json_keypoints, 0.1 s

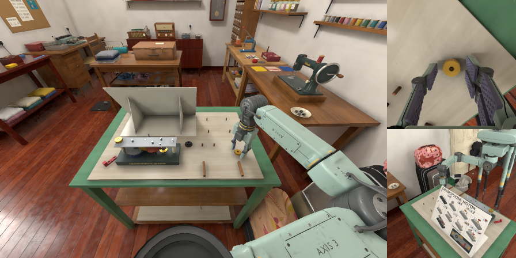R 622 -293 801, 0 0 -100, -86 -51 0, 48. Camera 239 -14 1316, 73 -12 -67, -16 -99 0
{"arm": {"points": [621.6, -292.8, 920.8, 651.4, -275.6, 801.0, 593.0, -310.0, 800.7]}}

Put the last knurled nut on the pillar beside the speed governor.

{"arm": {"points": [621.9, -293.0, 914.1, 651.7, -275.8, 794.3, 593.4, -310.2, 793.9]}}
